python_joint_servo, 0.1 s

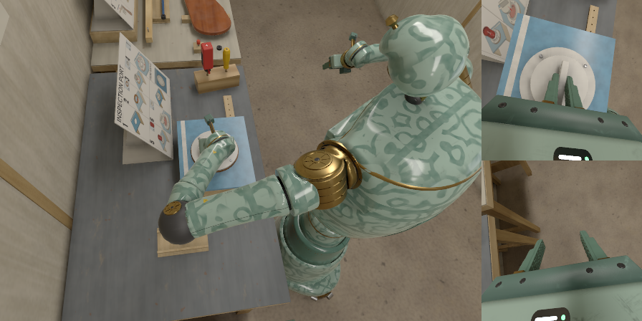R joints 41 70 -63 123 54 -90 -64, 431 -381 169, 51 -28 -81, -49 -87 -1, 68. L joints 63 68 -92 124 51 -51 -123, 424 238 153, 50 -29 -82, -51 -86 -1, 13. Torso joints 420. Base. Camera -58 591 1091, 35 -36 -87, -62 -78 7
right.servo_j([0.711, 1.225, -1.106, 2.150, 0.935, -1.574, -1.119])
right.gripper.move(0.068)
left.servo_j([1.092, 1.182, -1.602, 2.157, 0.883, -0.886, -2.147])
left.gripper.move(0.013)
torso.move(0.420)
base.move(0.000, 0.000, 0.000)

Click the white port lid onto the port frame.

right.servo_j([0.715, 1.221, -1.104, 2.146, 0.940, -1.577, -1.123])
left.servo_j([1.092, 1.161, -1.612, 2.132, 0.901, -0.897, -2.156])
left.gripper.move(0.000)
